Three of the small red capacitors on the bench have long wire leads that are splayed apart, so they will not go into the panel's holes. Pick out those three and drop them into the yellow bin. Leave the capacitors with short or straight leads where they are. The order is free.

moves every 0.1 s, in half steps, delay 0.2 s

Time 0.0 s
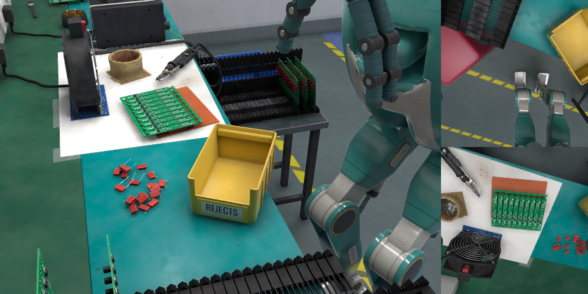C535 R484550487499600499556500417126t500425646i512574647m488574647e509507556 L530561379501600500444500583126t500575645i512426647m488426647e600516355

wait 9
L496502501t500499500i500501500m500501500
L478508511500500502500t500491500i500509500m500509500
L457514523500498504500t500488500i500512500m500512500
L431524536499496506500t500489500i500511500m500511500
L414532546501496510500t500491500i500511500m500511500
L407536549501496510500t500493500i500511500m500511500
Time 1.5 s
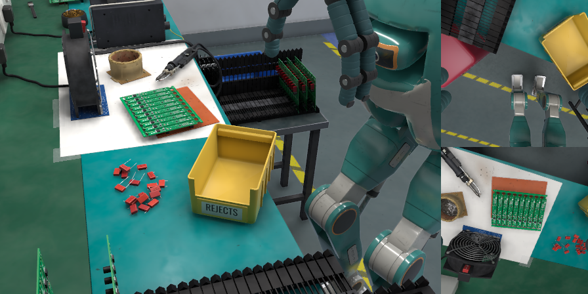C535 R484550487499600499556500417126t500425646i512574647m488574647e509507556 L523563382499600500443499582113t500566646i512436647m488436647e596516357

L407536547499496510500t500494500i500511500m500511500e426508541
L409536549499496510500t500494500i500511500m500511500e430508546
L409538549501496510500t500494499i500511497m500511497e430516548
L409540547501496510500t500493499i500511493m500511493
L410542545501496512500t500492499i500505497m500505497
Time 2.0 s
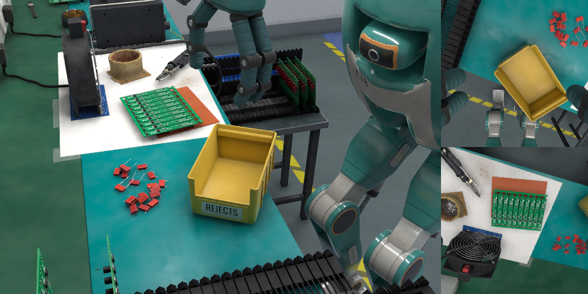C535 R484550487499600499556500417126t500425646i512574647m488574647e509507556 L498572395490600500440495580087t500555646i512451647m488451647e576518366

L409544547501496512500t500491498i500504496m500504496
L412546545501496510500t500491495
L414550546501498510500t500500501i500504499m500504499
L416556544499498512500t500488501i500510497m500510497
L425560539499496510500t500496498i500501500m500501500
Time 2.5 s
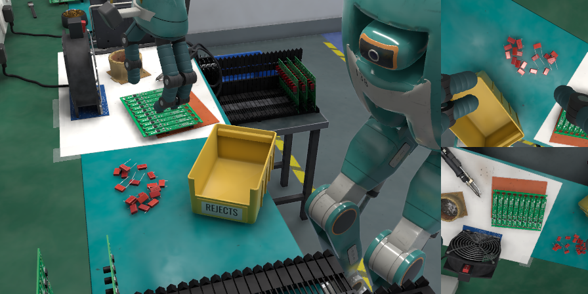C535 R484550487499600499556500417126t500425646i512574647m488574647e509507556 L474585407482598500438489578065t500543643i512461641m488461641e557527381

L436560532501496510500t500487496i500505499m500505499
L457556523501498508500t500485494i500507499m500507499
L476544511499498506500t500504497i500496500m500496500
L489526505
hold
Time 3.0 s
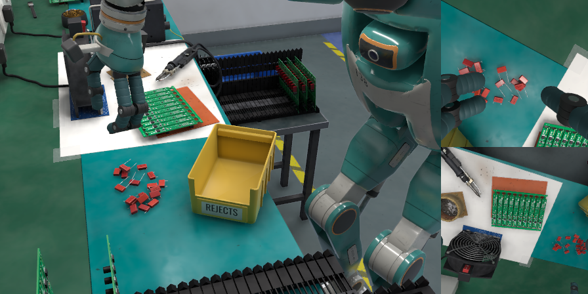C535 R484550487499600499556500417126t500425646i512574647m488574647e509507556 L457600415475597499437485576043t500529640i512469639m488469639e545540396

hold
Li500498500m500498500
L500504498t500499498i500503494m500503494
L502524500490502499500t500492493i500511491m500511491
L504550502478504497500t500488491i500511492m500511492
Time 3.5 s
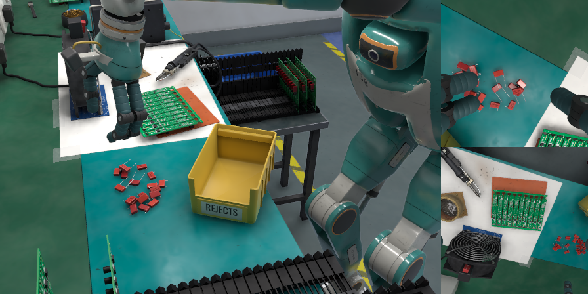C535 R484550487499600499556500417126t500425646i512574647m488574647e509508556 L456602416474596499437484576061t500540639i512462640m488462640e544542397

L503578506466506496500i500510495m500510495
L503594504460506495500i500506498m500506498
L503582504467504494500t500497499
L503556504476502495500t500498500
L502530502486502498500t500499501
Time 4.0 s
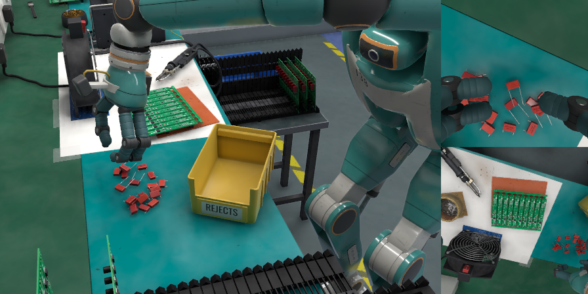C535 R484550487499600499556500417126t500425646i512574647m488574647e509507556 L457620416477594476441506580036t500528629i512475631m488475631e541548405

Lt500498500
Lt500498500
hold
L498502500t500496500i500504500m500504500
L495512493t500495500i500505500m500505500
L493526489500500498500
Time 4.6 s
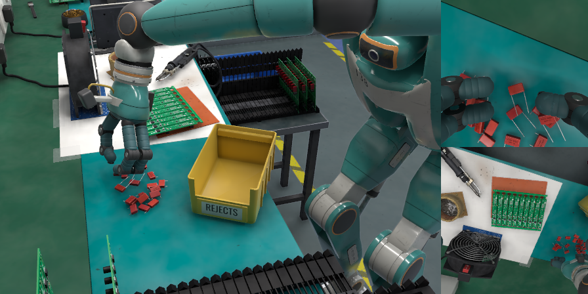C535 R484550487499600499556500417126t500425646i512574647m488574647e509507556 L458625416479592468442514580032t500525630i512476631m488476631e539553411

L493532489t500499499i500501499m500501499
L495532493t500494496i500506497m500506497
L496526498t500501499i500501499m500501499
L498522500t500496498i500505499m500505499
L500518500t500503502i500498502m500498502
